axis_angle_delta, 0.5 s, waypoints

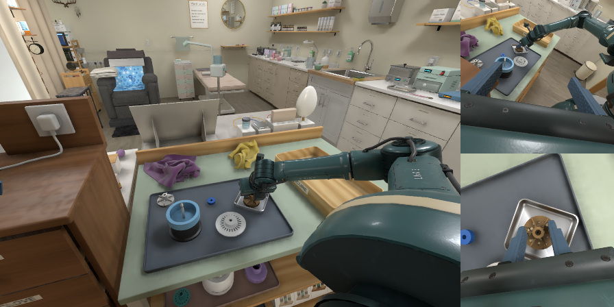R 464 -490 847, 45 -29 -84, -53 -85 1, 36. L 424 52 1172, -10 -93 -35, -99 7 10, 110. Base. Camera 97 -60 1355, 64 -57 -52, -66 -75 0

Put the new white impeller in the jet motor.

right position: 4.1 4.4 7.5; rotation: 0.02 0.10 0.99 7.4; gripper: 5.0
left position: 0.0 0.0 0.0
base: 0.0 0.0 0.0
